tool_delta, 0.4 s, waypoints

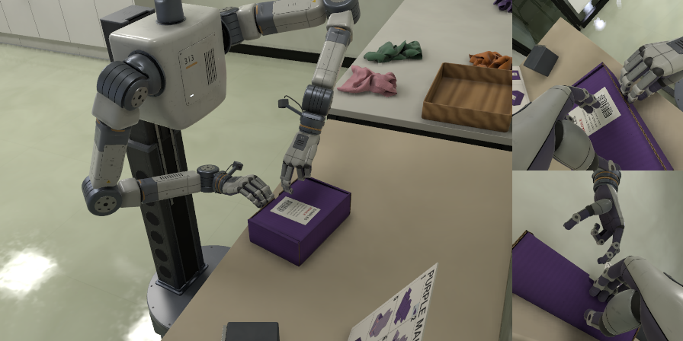R -27 915 1139, 67 50 -55, 39 -87 -32, 19, tips 15 30 125, 21 64 126, 4 63 125, -13 64 121, -27 66 110. L 61 826 1136, 9 99 11, 60 -14 79, 85, tips 15 3 125, 23 -97 125, 7 -97 126, -10 -40 66, -22 -39 60. Base. Camera 964, -4 57 82, 100 7 0

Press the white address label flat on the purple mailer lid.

R500500500500500500501t500500500i500501500m500500500r500500500 L489540491500500500501t500500500i500500500m500500500r500500500l500500500 B500500500
